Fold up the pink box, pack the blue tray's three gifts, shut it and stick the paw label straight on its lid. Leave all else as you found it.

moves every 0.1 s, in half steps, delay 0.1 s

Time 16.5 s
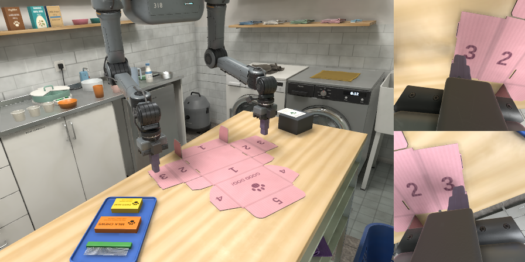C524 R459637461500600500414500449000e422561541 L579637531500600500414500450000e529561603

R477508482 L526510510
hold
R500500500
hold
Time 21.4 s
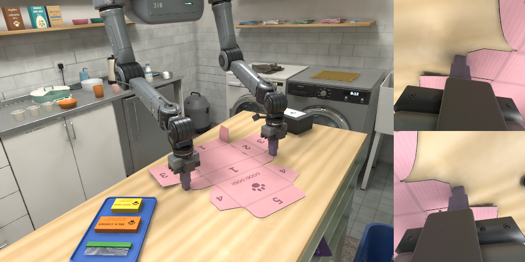C524 R490644447499600500414499449000e440559516 L576644497500600500414500449000e544559576

R509492506 L496490499
R507482506 L496480499
R507474506 L493474496
R509472506 L489472493
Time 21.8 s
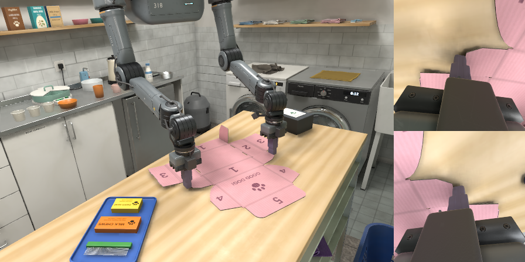C524 R491640448499600500414499449000e439560517 L575640497501600500414501449000e543560577

R513470507 L487470493
R518468510 L484468490
R518472512 L484472490
R498494501 L502494500
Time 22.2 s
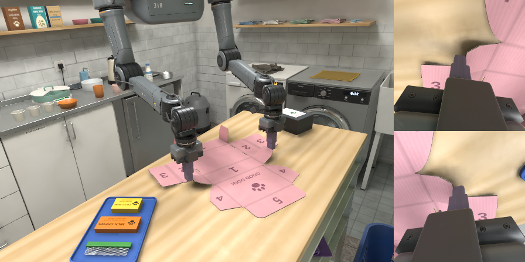C524 R493634449499600500414499449000e438560518 L573634496501600501414501449000e541560578

R478520489 L522520513
R476542488 L523542514
R491550494 L511550507
R505534503 L497532497
